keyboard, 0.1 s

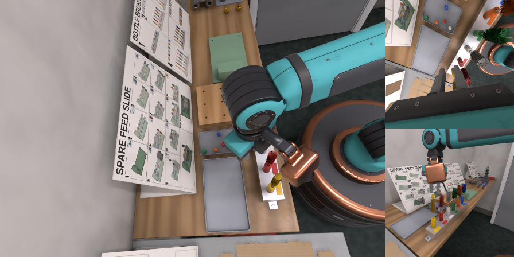R 45 544 193, 3 100 -5, 75 1 66, 21. Camera 731, -16 89 44, 98 18 0

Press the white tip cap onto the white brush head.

> a6 f15 w12 e7
